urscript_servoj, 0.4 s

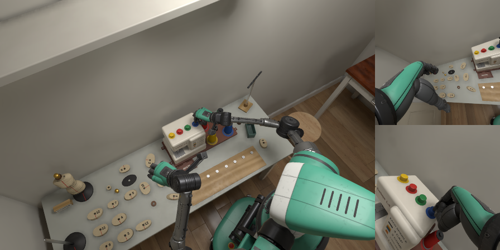R joints 54 46 -49 97 32 -54 44, 643 -200 263, 33 9 -94, 94 4 34, 0, tips 21 45 80, 17 49 125, 6 44 75, -10 40 66, -23 38 59. L joints 110 43 -50 94 75 -115 43, 461 206 618, 0 0 -100, -100 0 0, 96, tips 15 12 123, 21 -106 124, 4 -106 125, -13 -107 122, -28 -104 102. Torso joints 298. Base. Camera 218 357 1507, 32 -36 -88, -79 -61 -4
servoj([0.9422, 0.8060, -0.8498, 1.6906, 0.5571, -0.9413, 0.7642]) # right
rq_move(255) # right
set_thumb([0.021, 0.045, 0.080]) # right
set_index([0.017, 0.049, 0.125]) # right
set_middle([0.006, 0.044, 0.075]) # right
set_ring([-0.010, 0.040, 0.066]) # right
set_little([-0.023, 0.038, 0.059]) # right
servoj([1.9245, 0.7434, -0.8771, 1.6379, 1.3094, -2.0140, 0.7420]) # left
rq_move(0) # left
set_thumb([0.015, 0.012, 0.123]) # left
set_index([0.021, -0.106, 0.124]) # left
set_middle([0.004, -0.106, 0.125]) # left
set_ring([-0.013, -0.107, 0.122]) # left
set_little([-0.028, -0.104, 0.102]) # left
set_torso([0.298])
set_base([0.000, 0.000, 0.0000])

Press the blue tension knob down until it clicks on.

servoj([0.9086, 0.7815, -0.8672, 1.6394, 0.5252, -0.8946, 0.7666]) # right
set_thumb([0.021, 0.044, 0.080]) # right
set_index([0.017, 0.047, 0.124]) # right
set_middle([0.006, 0.043, 0.075]) # right
servoj([1.9239, 0.7320, -0.8863, 1.6156, 1.2990, -2.0055, 0.7308]) # left
set_base([0.000, 0.000, -0.0001])
